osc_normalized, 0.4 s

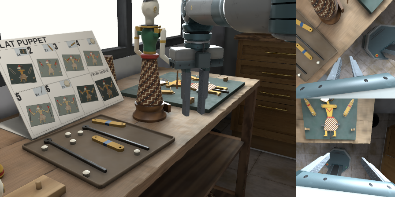R 416 -111 286, 0 0 -100, 0 -100 0, 128. L 362 485 97, 0 0 -100, -53 -85 0, 33. Base. Camera -21 1119 365, 62 -72 -31, -76 -65 0

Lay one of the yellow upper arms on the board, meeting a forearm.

[0.000, 0.000, 0.000, 0.000, 0.000, 0.000, -1.00, 0.000, 0.000, 0.000, 0.000, 0.000, 0.000, 0.49, -0.015, 0.528, 0.002]
